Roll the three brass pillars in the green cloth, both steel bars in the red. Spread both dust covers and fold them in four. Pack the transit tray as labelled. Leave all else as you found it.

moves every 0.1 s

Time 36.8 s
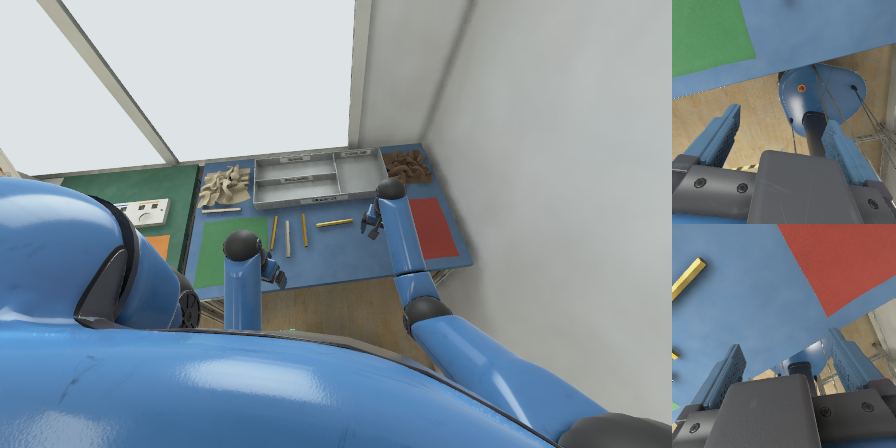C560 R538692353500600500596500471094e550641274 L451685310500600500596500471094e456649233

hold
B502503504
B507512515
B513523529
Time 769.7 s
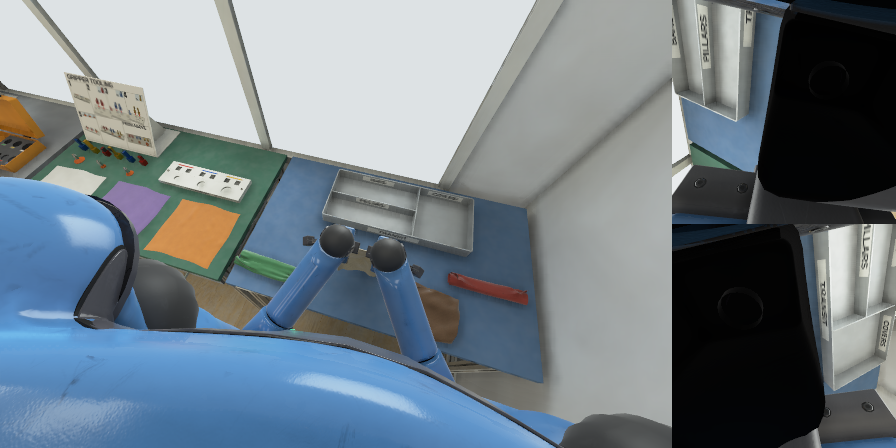C560 R537681328512591539527459587010e556653234 L510680336512591539473541413006e452653258

hold
hold
B500499500
B502493500
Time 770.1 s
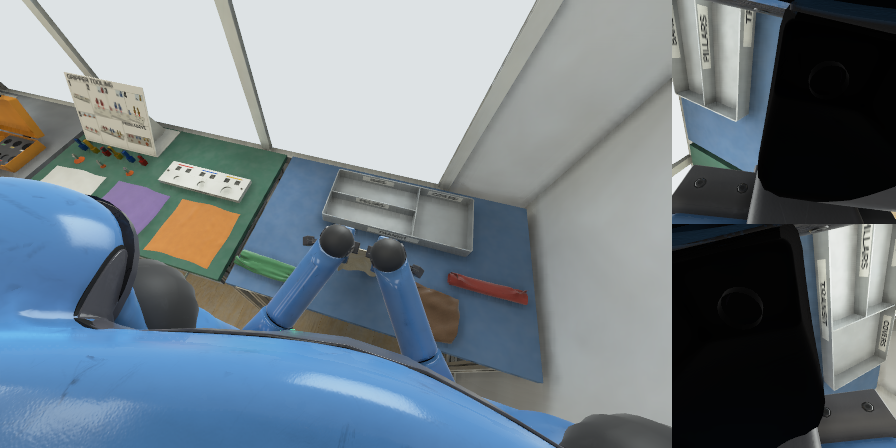C560 R537681328512591539527459587010e556653234 L510680336512591539473541413006e452653258

B504481500
B507467500
B510455500
B512447500
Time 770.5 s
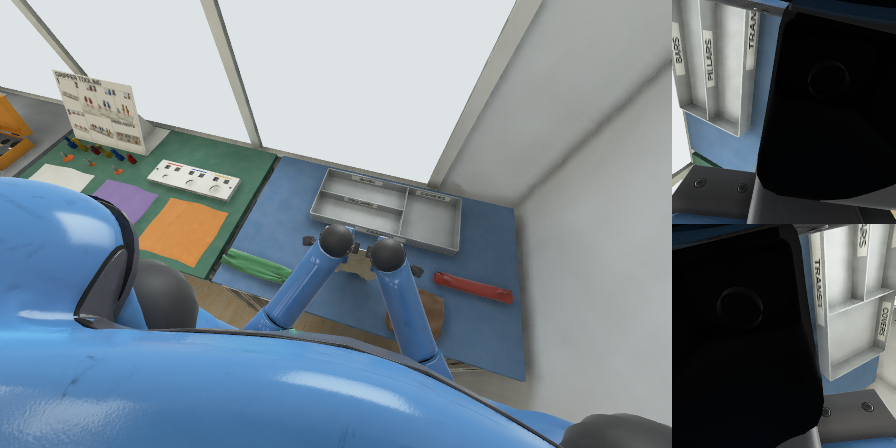C560 R537681328512591539526459587010e554653234 L510680336512591539474541413006e450653258

B513442500
B513443499
B512446500
B510453500
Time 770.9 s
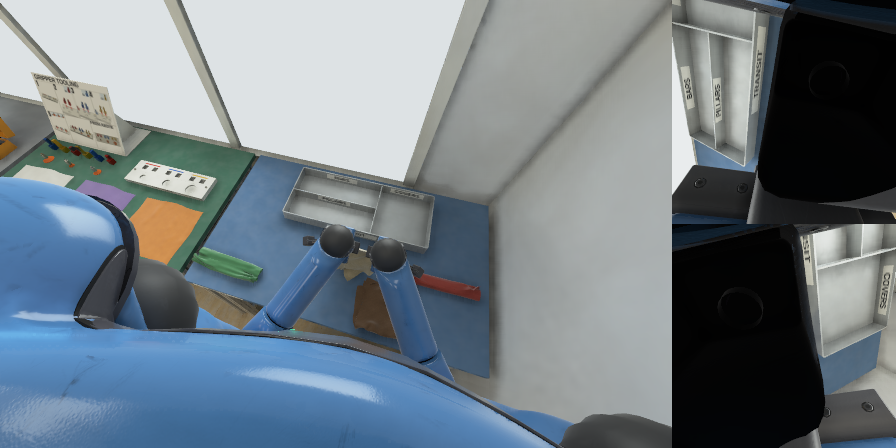C560 R536681328511591539527459587003e551653234 L509680336511591539473541413006e448653258

B508463500
B506475500
B503488500
R496499500
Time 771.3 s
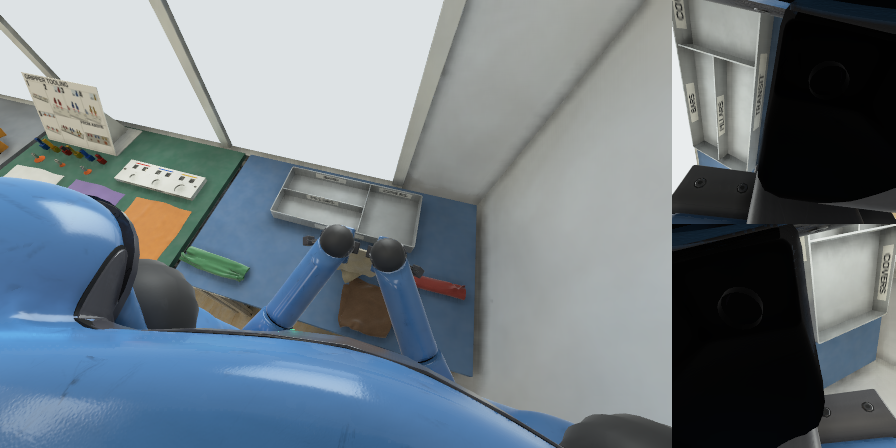C559 R536681328511591539527459587003e553653234 L509680336511591539473541413005e450653258

L495500501500500499490
hold
hold
hold
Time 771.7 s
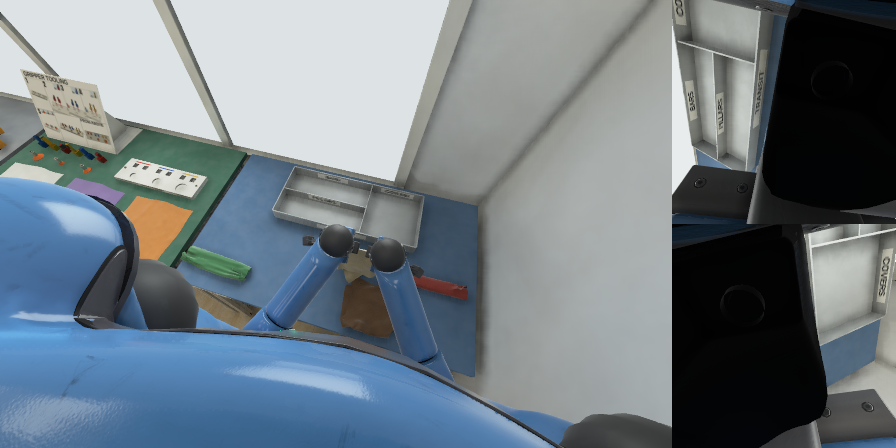C560 R537681328512591539527459587003e557653234 L510680336512591539474541413004e453653257

L503500499500500501500
hold
hold
L498499500
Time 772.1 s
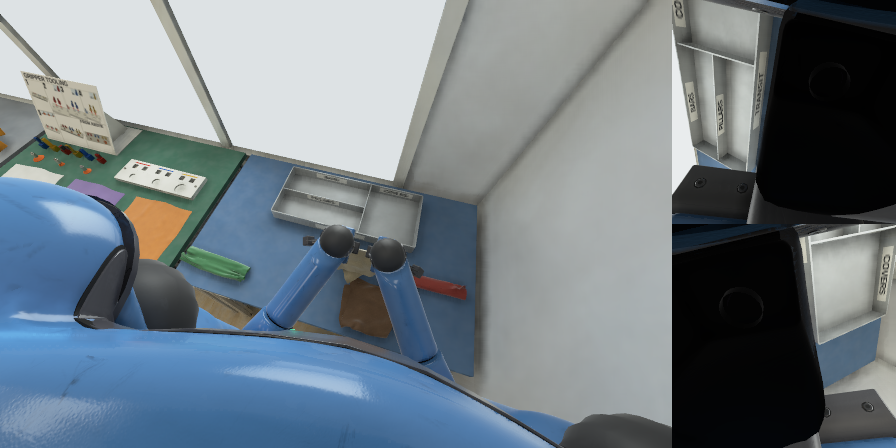C560 R537681328512591539527459587003e555653234 L510680336511591539473541413004e452653258

hold
hold
hold
hold
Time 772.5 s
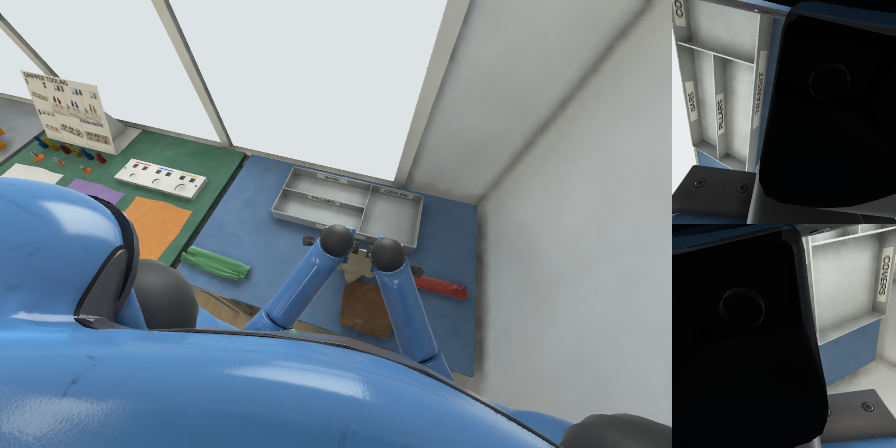C560 R537681328512591539527459587003e555653234 L510680336512591539473541413004e452653258

hold
hold
R502498502501500500500 L502499502501500500500
R505497504502500499500 L505497504502500499500
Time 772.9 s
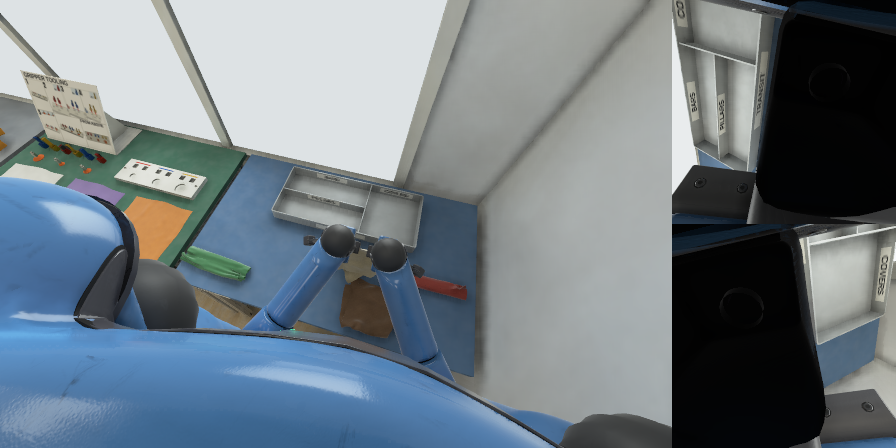C560 R538680328512591540527458587003e556653234 L511680337512591540473542413004e452653258

R510495508503500499500 L510495508503500499500
R514493512504500499500 L514493511504500499500
R519491516506500498500 L519492515506500498500
R523489518507500498500 L523490519507500498500
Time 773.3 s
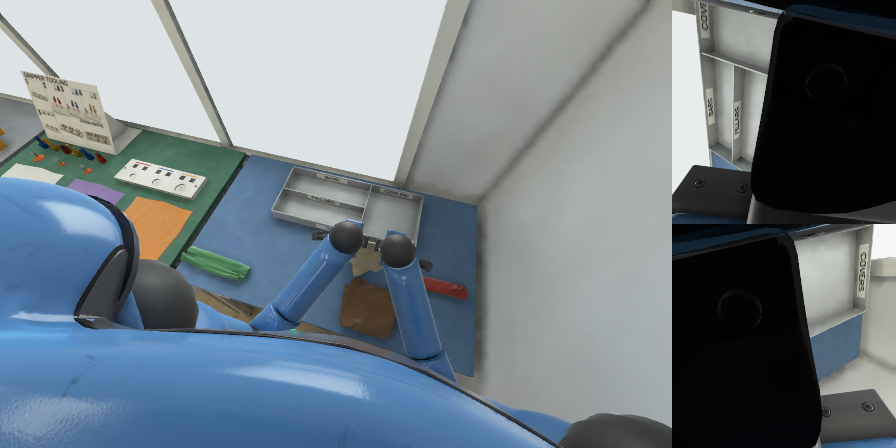C560 R544677334514588546525452584003e556653235 L517677342514588546474548416004e455653261

R525488520507500498500 L524488520507500498500
R525488521508500497500 L524487521508500497500
R524489522508500497500 L524489523508500497500
R523490524507500498500 L523491525507500497500
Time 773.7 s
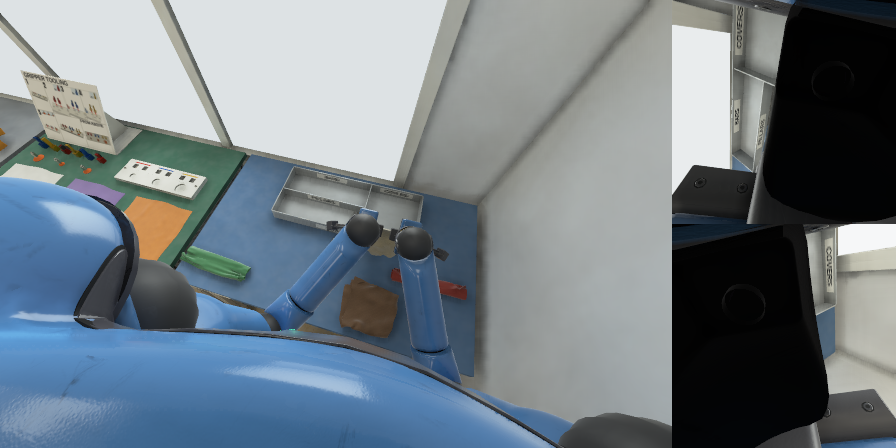C559 R555672344517581556523442578003e556653237 L528672352517581556476558422004e462653268

R521492528507500498500 L521493527507500498500
R519495530506500498500 L519495529506500498500
R518497532505500498500 L518497532505500498500
R517498534505501498500 L516498534505500499500
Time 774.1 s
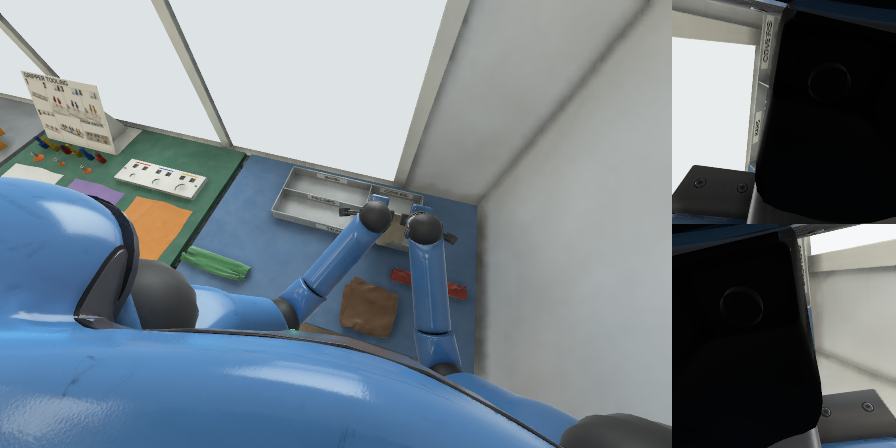C559 R564670358519576562522435573003e556652244 L537670366519576562478565427004e470651275

R516499535505501498500 L515499535505500499500
R515499535504500499500 L515500536505500498500
R515500534504500499500 L515500535504500498500
R515500534505500499500 L515499535504500499500
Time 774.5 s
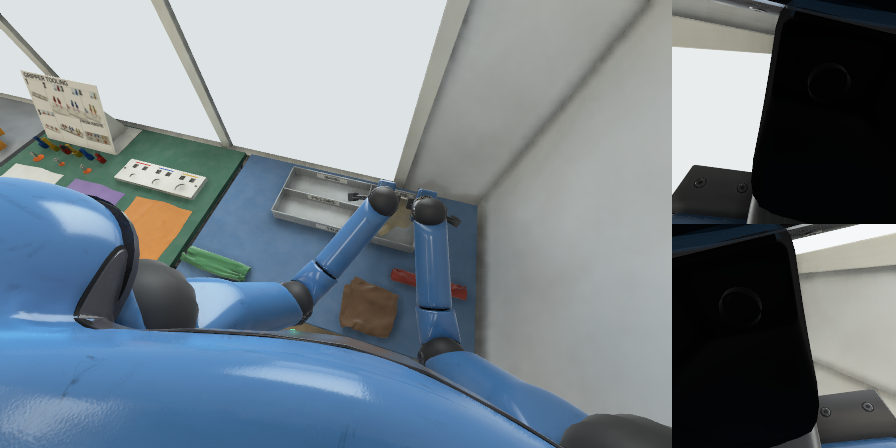C560 R571670373520571567521430568003e558649255 L544670382520572567479570431004e477647284

R515500534504500499500 L514500534504500499500
R514501533504500499500 L514502532504500499500
R513503530504500499500 L512503530504500499500
R511506527503500499500 L510505528503500499500
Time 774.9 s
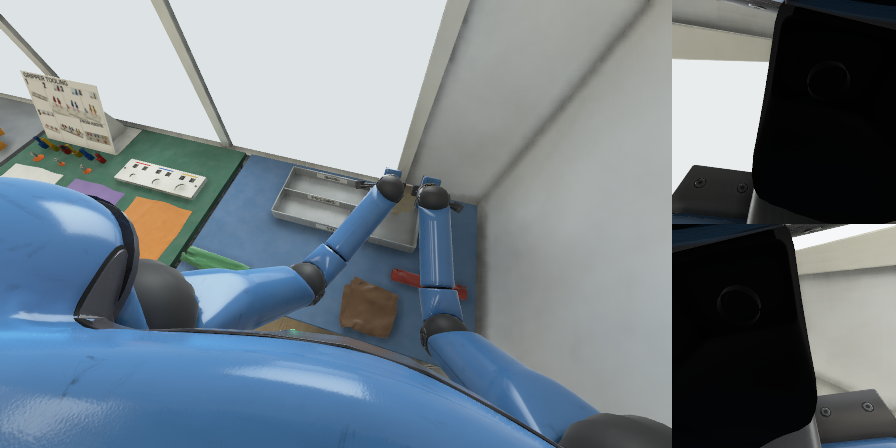C560 R577672388521567571520426564003e559645266 L550671396521567571480574435004e484642293

R508507524502500499500 L509508524502500499500
R507509522502500499500 L507509522502500499500
R507510520 L506510520502500499500
R506510518501500500500 L506511519
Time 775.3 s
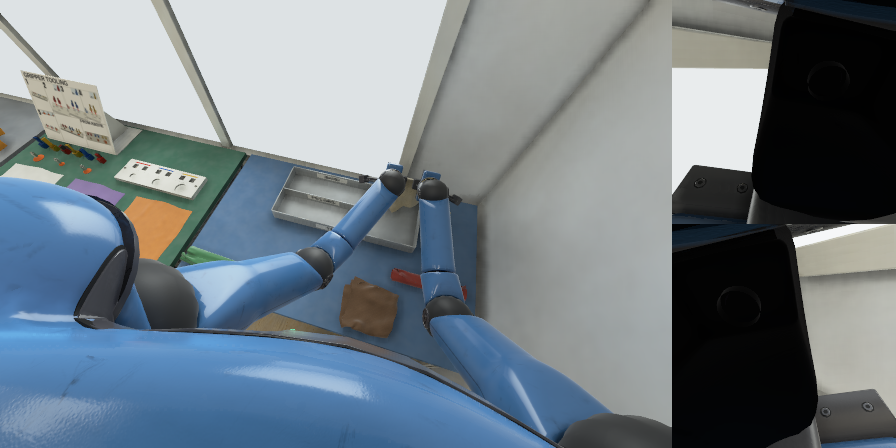C560 R580676398522566572519424563003e561641274 L553676405522565572481576437004e488636301

R505509515501500500500 L505509516501500500500
R504507512501500499500 L504507512501500500500
R502504508 L502505508501500499500
R501502505501500500500 L501502505
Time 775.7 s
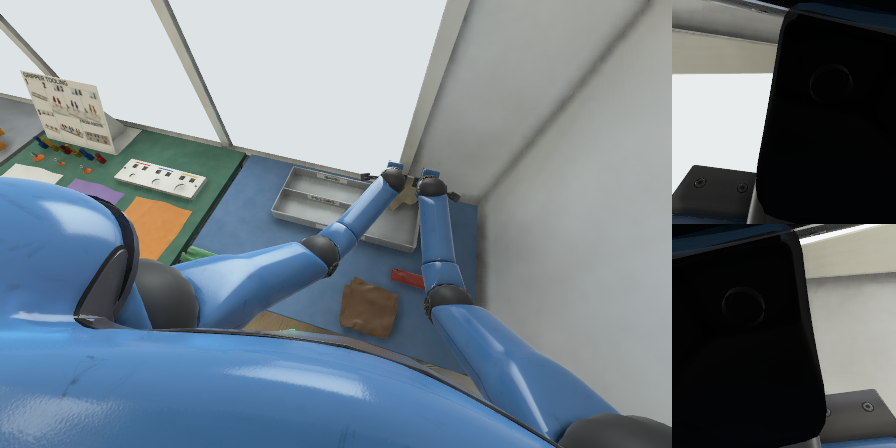C560 R582679402522565573519424562003e562638279 L555679410522564573482576438004e491632306

hold
hold
R500500499
hold
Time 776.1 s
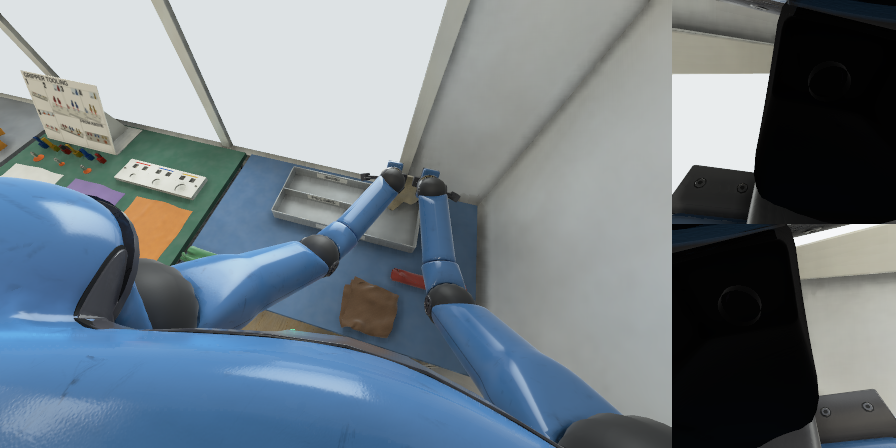C560 R582679403522564573519423561003e562637280 L555679411522564573482577438004e492632306

hold
hold
hold
hold
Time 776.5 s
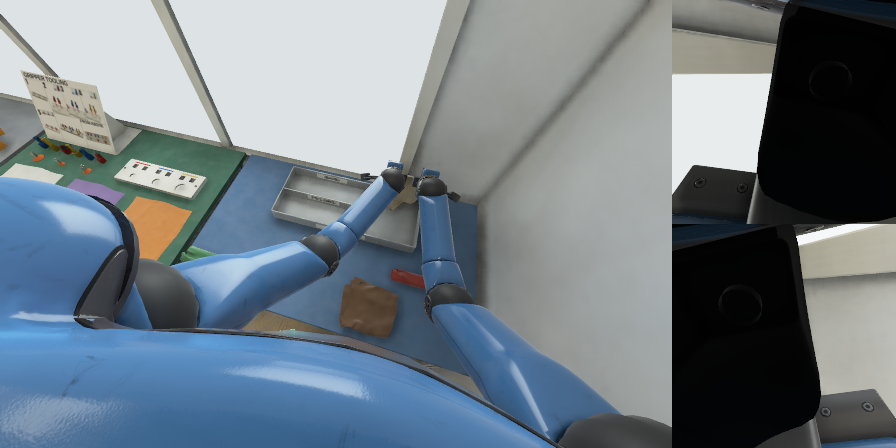C560 R582679403522564573519423561003e562638280 L555679411522564573482576438004e492632306

hold
hold
hold
hold
hold
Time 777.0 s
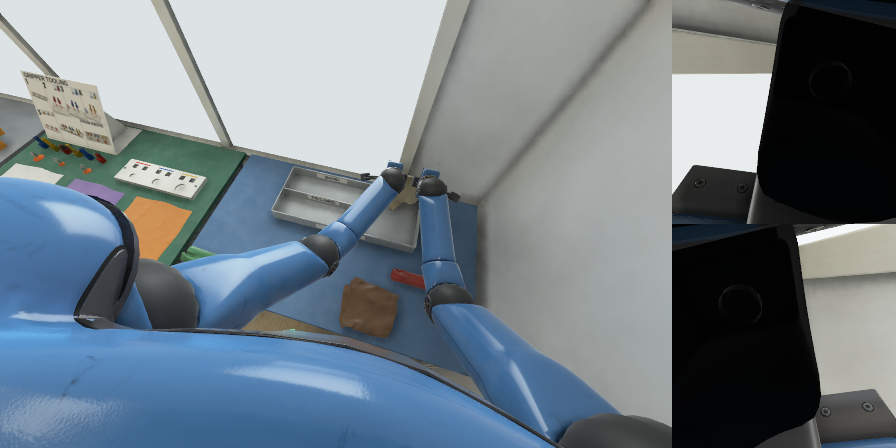C560 R582679403522564573519423561003e562638280 L555679411522564573482577438004e492632306

hold
hold
R499497499 L499497499
R499494498 L499494498
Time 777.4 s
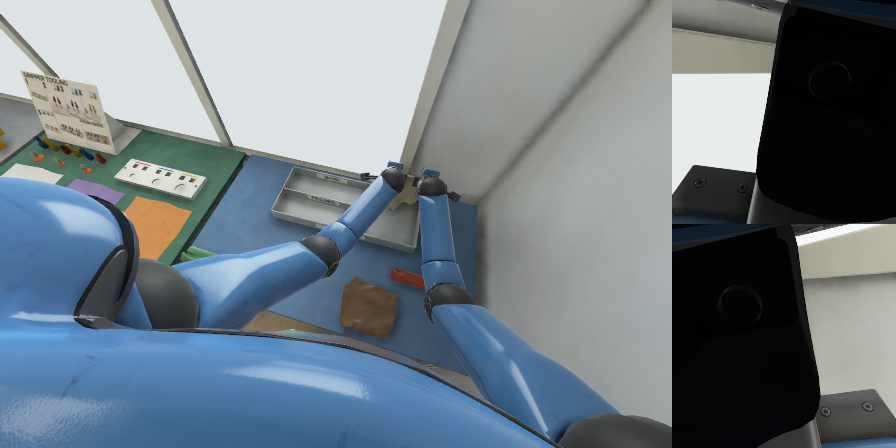C560 R582678403522564573519423561003e562638280 L555678411522564573482576438004e491632306

R499491496 L499491496
R498486494 L498486494
R497481492 L497481492
R496478490 L496478491
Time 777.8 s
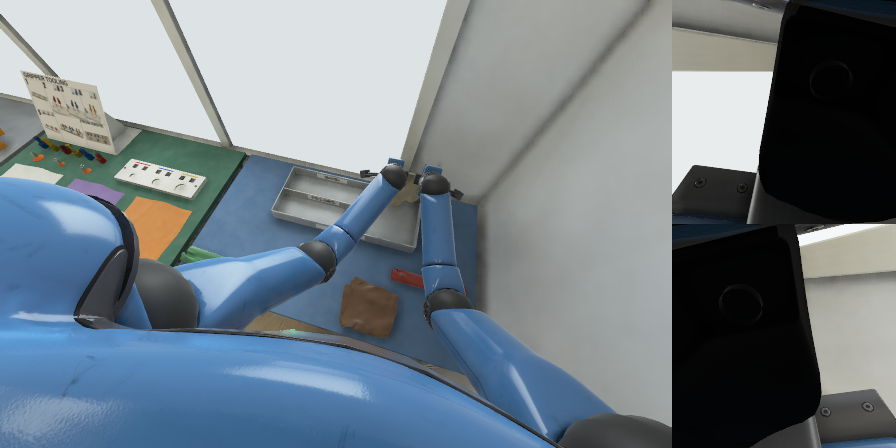C560 R581672400522564573519423561003e561639277 L554672408522564573482577438004e490634303

R495478488 L495478489
R494478487 L494478486
R492482482499500500500 L491482482500500501500
R489486477 L489486478499500501500
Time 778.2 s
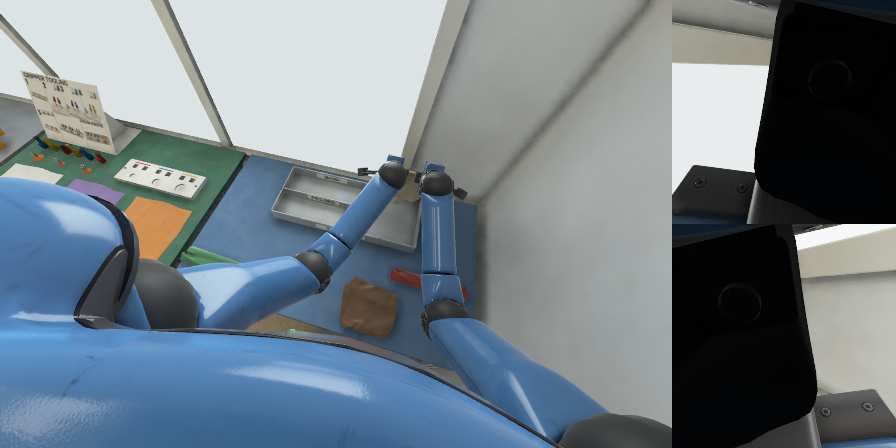C560 R577663393522565573519424562003e560642273 L550663401522565573481576438004e487638299

R485491472499500500500 L485491472
R482495468498500501500 L482495467499500500500
R480497465498500501500 L480497464498500501500
R479498463498500501500 L479498463498500501500
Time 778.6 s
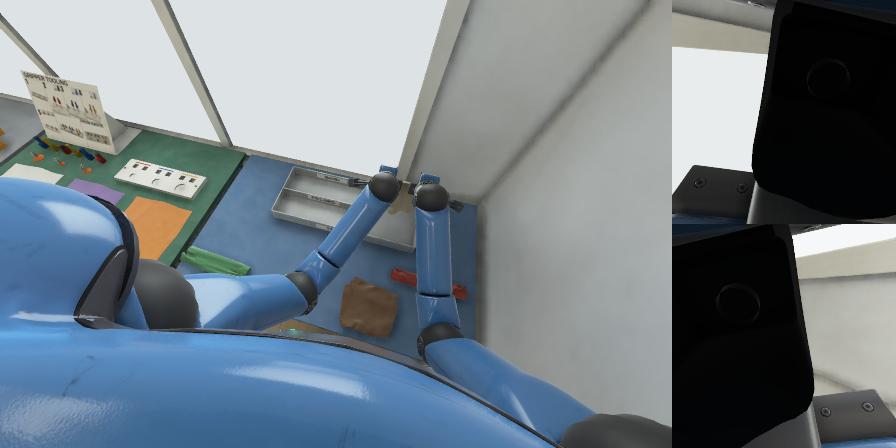C560 R569661378521567571519426564003e558647262 L543661386522567571480574436004e480645289

R479499462498500501500 L479499463498500501500
R480499463498500500500 L480500463498500501500
R480500464498500500500 L480499464498499501500
R481500466498500501500 L481499466498499500500
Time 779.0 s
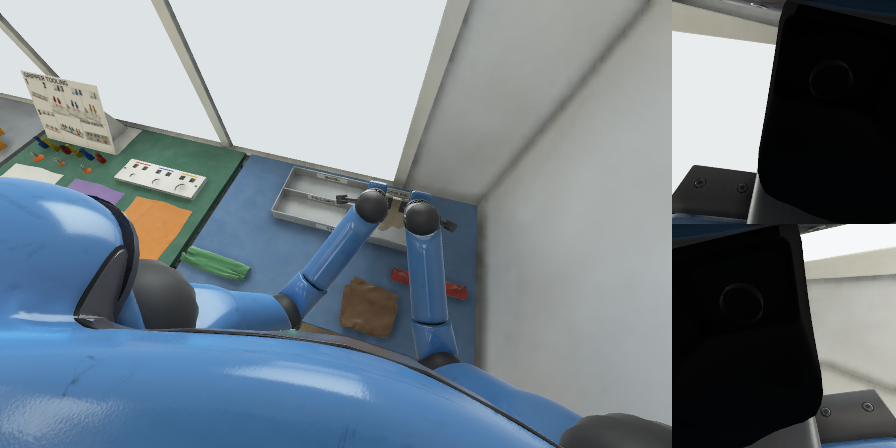C560 R561660362521569569520427566003e556651249 L534660370521569569480572434004e471650278

R483500471498500501500 L484500471498500500500
R486500477498500500500 L487500477
R491500485 L491500484499500501500
R495500491 L495500491
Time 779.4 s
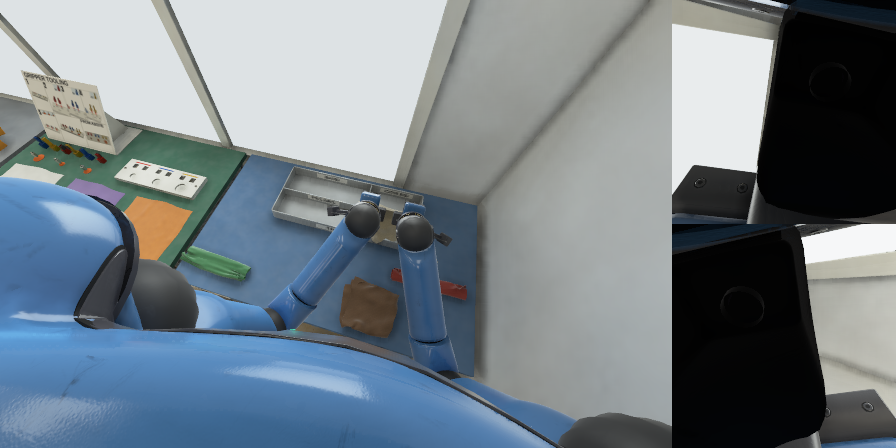C559 R556660353521570568520429567003e555653242 L529660361521570568479571433004e465652271

R498500496 L498501496
hold
hold
hold
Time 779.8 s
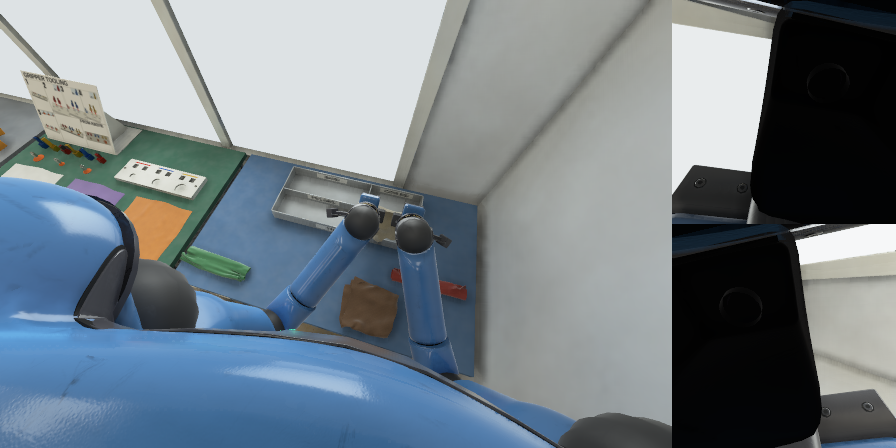C560 R555660352520570568520429567003e555653241 L528660360520571568479571433004e464652270

hold
hold
hold
hold
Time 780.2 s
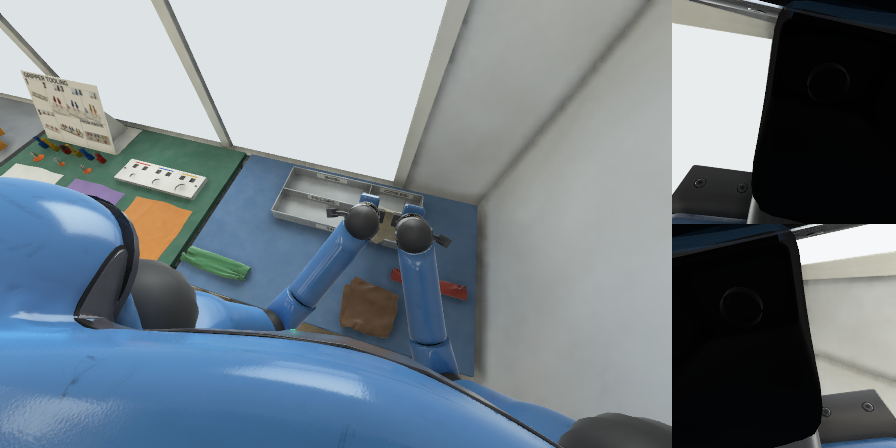C560 R555660352520570568520429567003e555653241 L528660360520571568479571433004e464652270

B499502500
B496507500
L499499500 B491514500
B486522500
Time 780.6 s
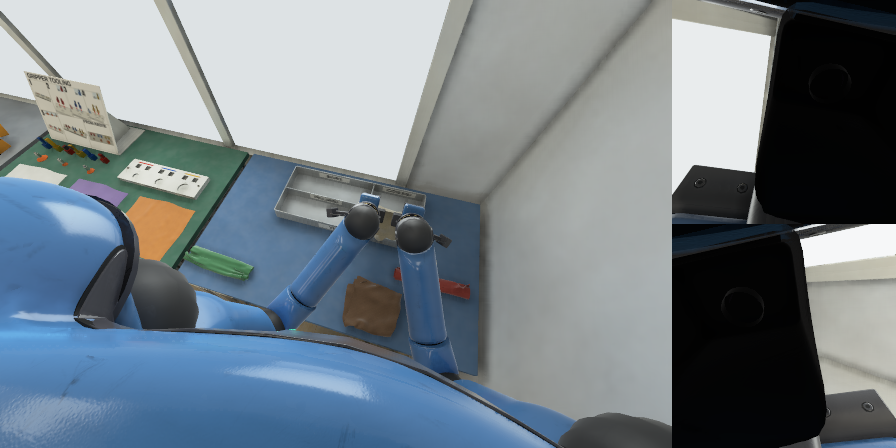C560 R554661352520571568520429568003e555653241 L527661360520571568479571432004e464652270

B482529500
L495498498500500499500 B479534500
B476537500
B475539500
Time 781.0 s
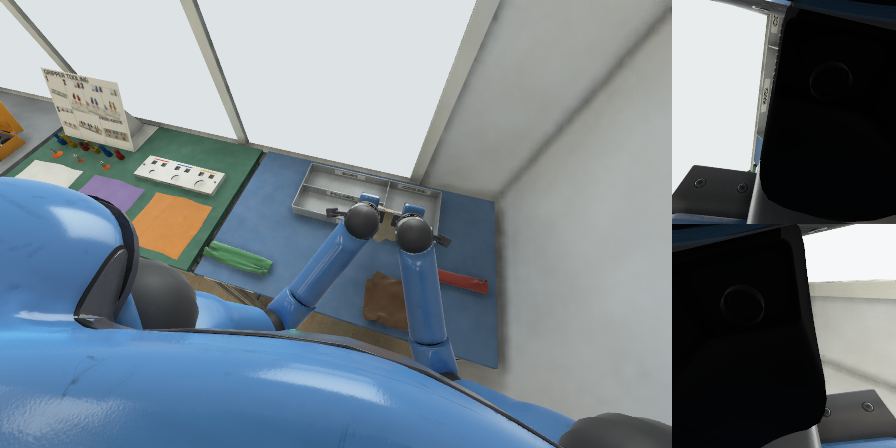C560 R555660352520570568520429567003e558653242 L528660360521571568480571432004e467652271

B476539500
B477537500
B479533500
B482528500
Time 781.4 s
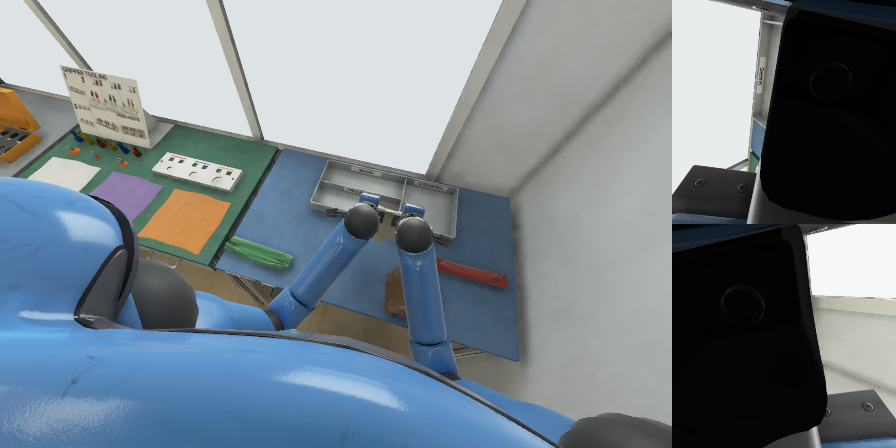C559 R555660352521570568520429567003e558653241 L528660360521571568480571432004e467652270

B487522500
B491515500
B496507500
hold
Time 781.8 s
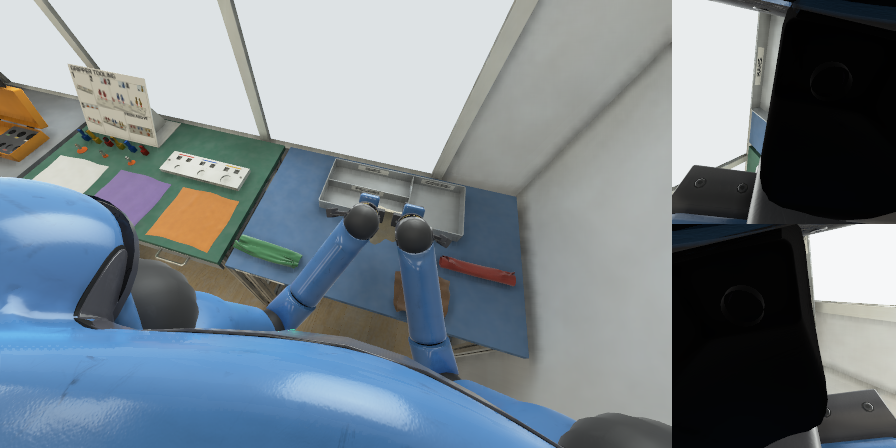C559 R555660352521570568520429567003e557653241 L529660360521571568480571432004e465652270

hold
hold
hold
hold
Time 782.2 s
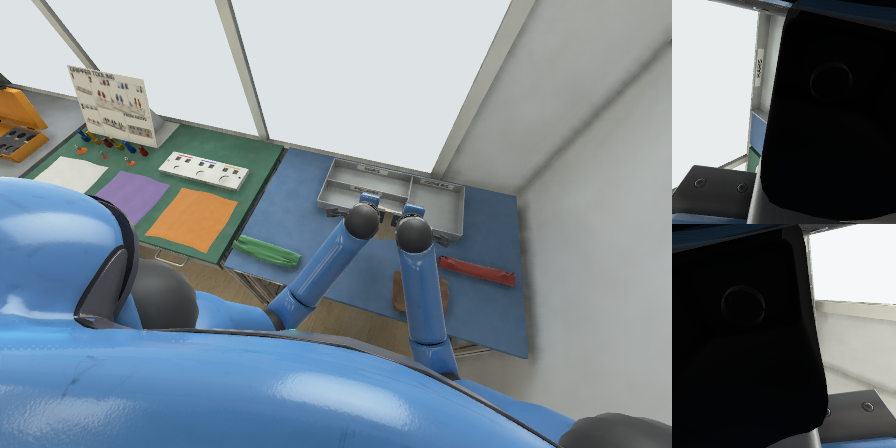C560 R555660352520570568520429567003e555653241 L528660360520571568479571432004e464652270

hold
hold
hold
hold
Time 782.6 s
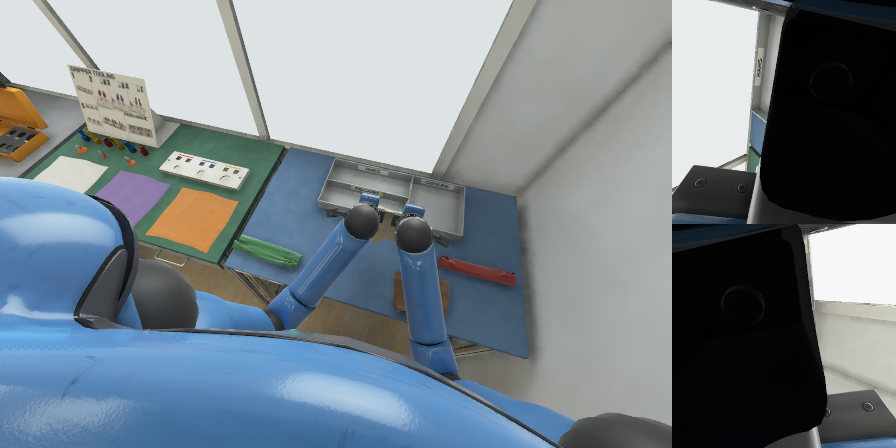C560 R555660352520570568520429567003e555653241 L528660360521571568480571432004e464652270

hold
hold
hold
hold
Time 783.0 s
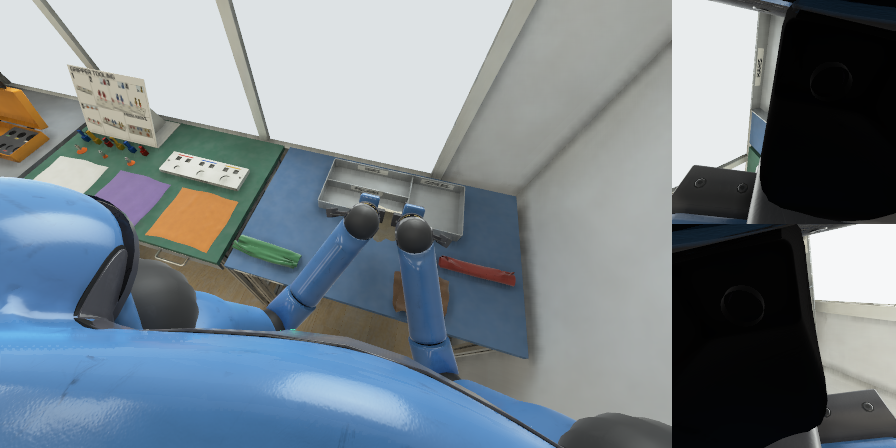C560 R555660352520570568520429567003e555653241 L528660360521571568480571432004e464652270

hold
hold
hold
hold
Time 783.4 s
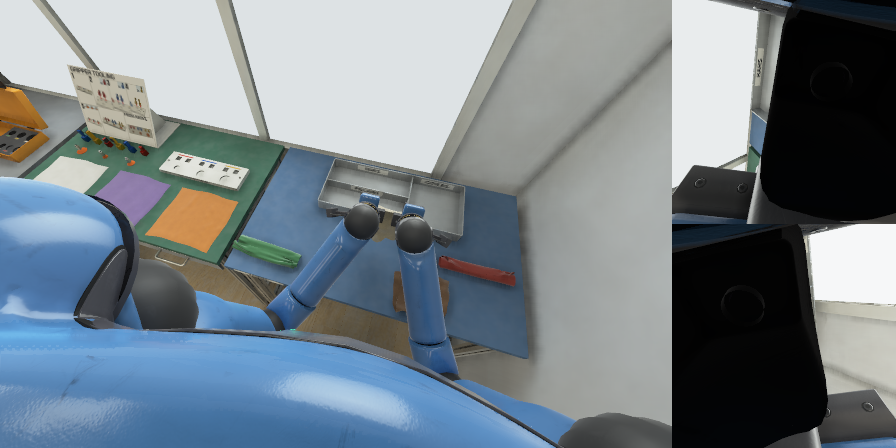C560 R555660352520570568520429567003e555653241 L528660360520571568480571432004e464652270

hold
hold
hold
hold
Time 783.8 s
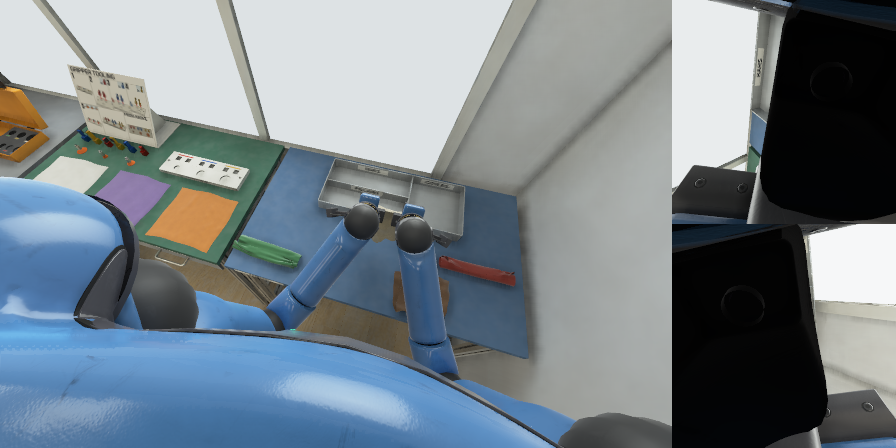C560 R555660352520570568520429567003e555653241 L528660360521571568480571432004e464652270

hold
hold
hold
hold
hold
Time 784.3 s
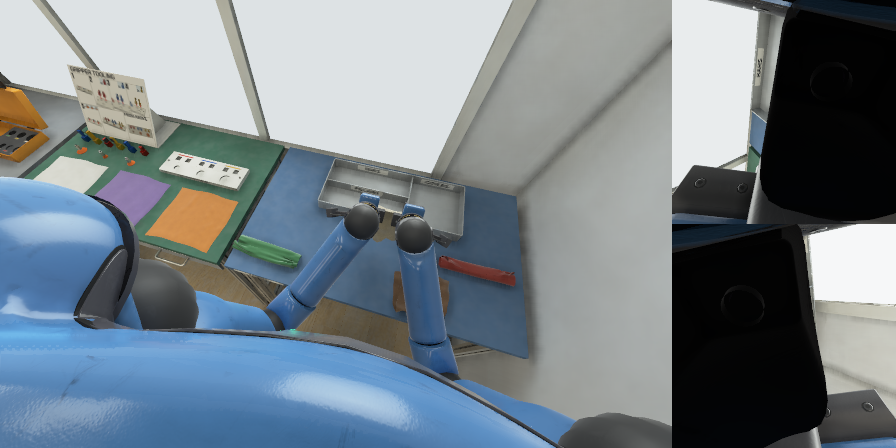C560 R555660352520570568520429567003e555653241 L528660360521571568480571432004e464652270

hold
hold
hold
R500501502 L500501502
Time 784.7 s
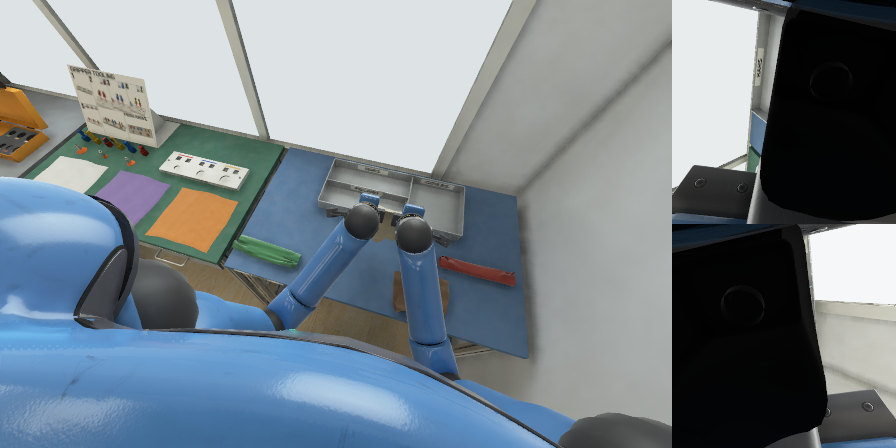C560 R555660352520570568520429567003e555653241 L528660360521571568480571432004e464652270

R501503506 L501503506
R501505511501500500500 L501505511501500500500
R502507516 L501507516502500500500
R503509520502500499500 L502509520502500499500
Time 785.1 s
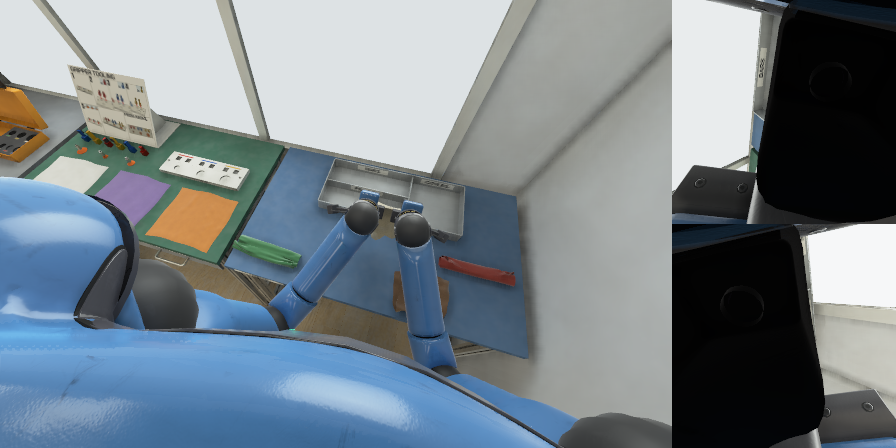C559 R556663358521570569520428567003e555652244 L529663366521569569480572434004e465652272

R503510522 L503511522502500499500
R503511522502500500500 L503511522
R502511521502500500500 L502511522502500500500
R501513518502500499500 L501513518503500499500
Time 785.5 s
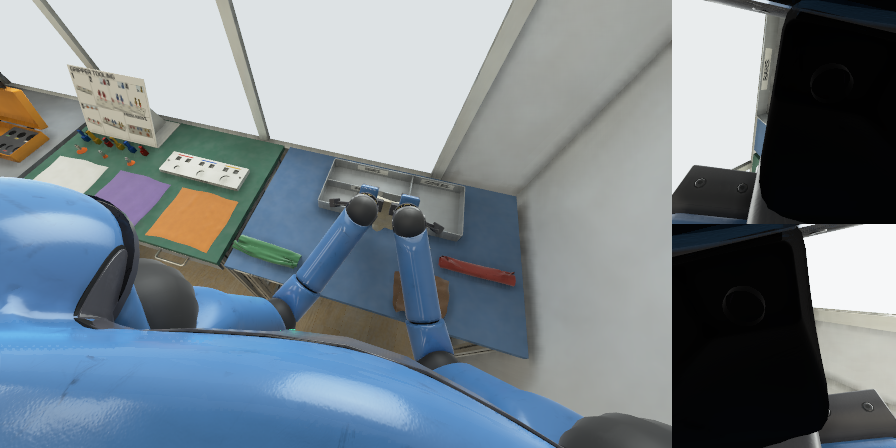C560 R557668368521567571519426565003e555651249 L530668376521568571480574435004e468651276

R501514514502500499500 L500514514
R500515510502500500500 L500516510502500499500
R499516507502500500500 L499517507
R498517503502500499500 L498517503502500500500
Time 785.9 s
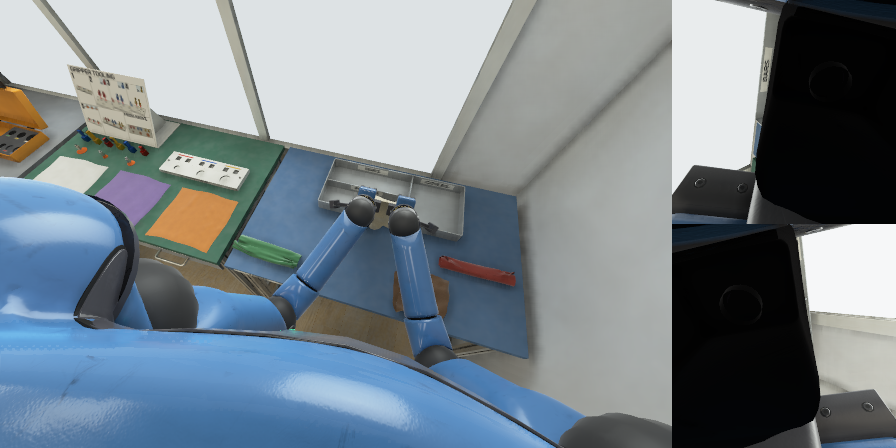C560 R557676372522565572519424563003e554651251 L530676380522566572481575437004e468651277

R497517500502500499500 L497516500502500500500
R496515497 L495515497502500499500
R494513494501500500500 L493513494
R492512492502500500500 L492512492501500500500
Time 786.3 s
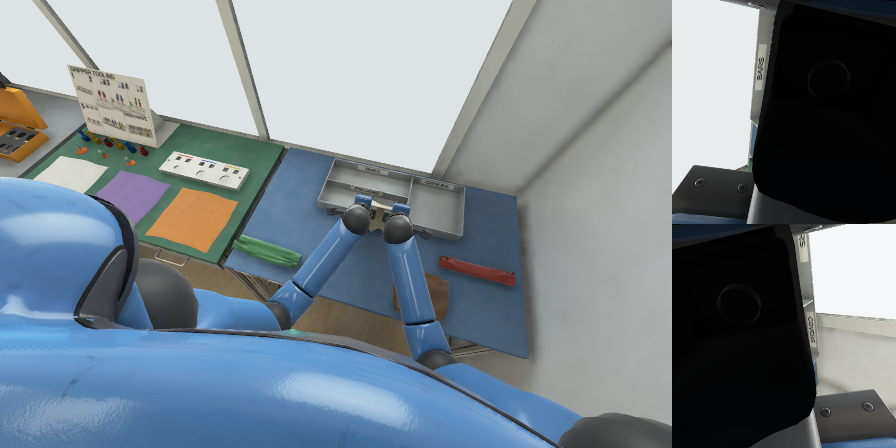C560 R554682370522564574518423561003e554651249 L527682379522564574482577439004e465652274

R492513491 L492512491502500500500
R492512491501500499500 L492512491
R492512490501500499500 L492512490
R493512490501500500500 L492512491501500499500
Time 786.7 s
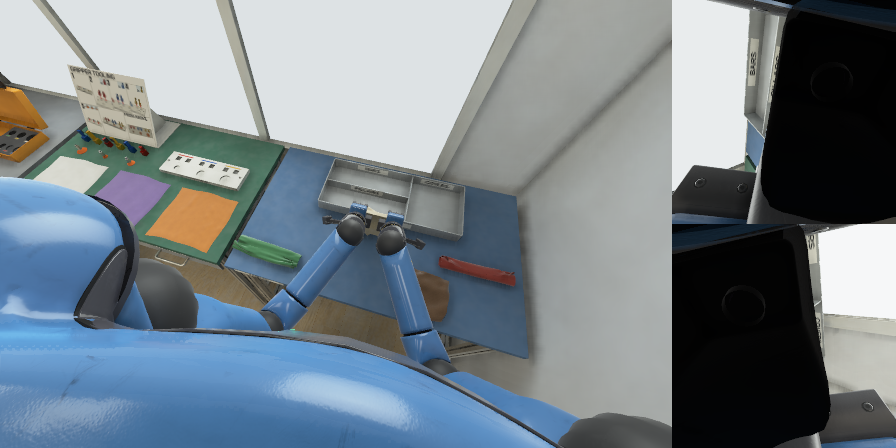C560 R551688366523562575518422560003e554652245 L524688375523563575482578440004e461653269

R492511490501500500500 L492512490
R492511490501500500500 L492511489501500500500
R492511489501500500500 L492510489502500500500
R492510488 L492510489
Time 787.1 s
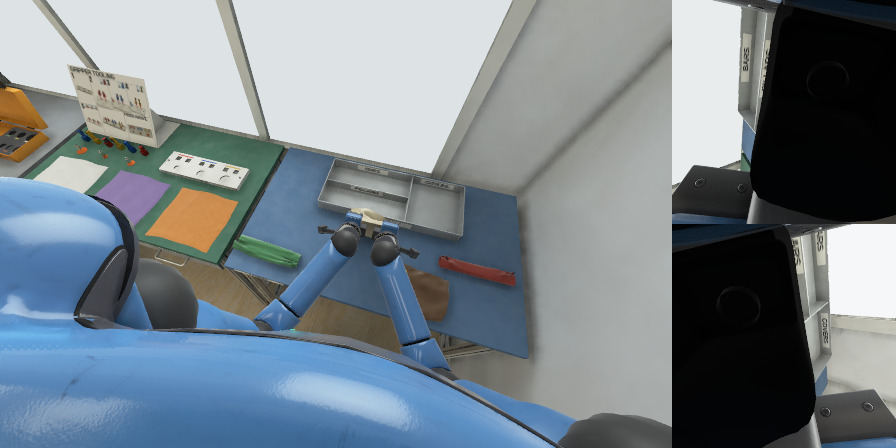C560 R547693362523561576518421558003e554653241 L520693370523561576482579442004e457653264

R493510488501500499500 L492510489
R492510489 L492510488
R492510489501500500500 L492510488501500500500
R492511488 L492510489
